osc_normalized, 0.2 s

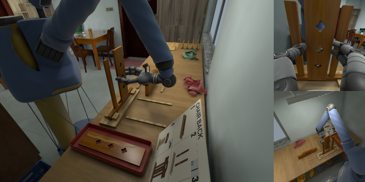R 418 -460 240, -70 72 -2, 72 70 -1, 80, tips 0 -52 176, 15 50 178, -15 50 178. Base. Camera 229 -1143 587, 30 78 -55, 92 -40 -6

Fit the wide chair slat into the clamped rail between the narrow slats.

[-0.060, 0.043, -0.027, 0.034, 0.003, 0.036, 0.15, 0.000, 0.000, 0.000, 0.000, 0.000, 0.000, 0.000, 0.000, 0.000, 0.000, 0.000, 0.000]
